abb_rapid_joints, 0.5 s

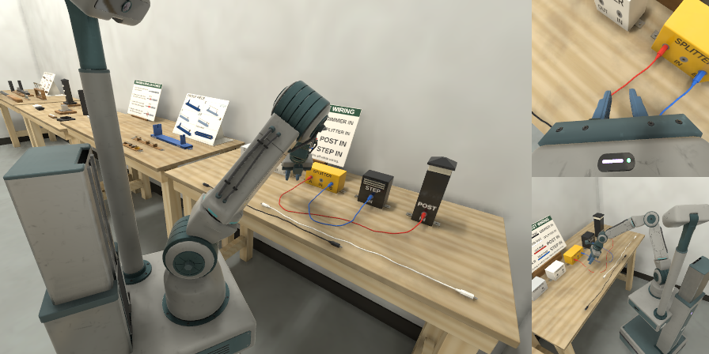R joints 21 34 63 106 -23 33 -22, 525 305 89, 18 46 -87, 93 -37 0, 32. Torso joints 418. Base. Camera -31 -499 519, 43 80 -41, 89 -45 5
MoveAbsJ [21.0,33.8,62.6,106.4,-22.5,32.8,-21.7], vmax, fine, tool0;
g_MoveTo 31.8;
Set_torso [417.7];
Set_base [0.0,0.0,0.0];

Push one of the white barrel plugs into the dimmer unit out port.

MoveAbsJ [32.2,39.7,75.7,111.4,-22.9,39.9,-40.2], vmax, fine, tool0;
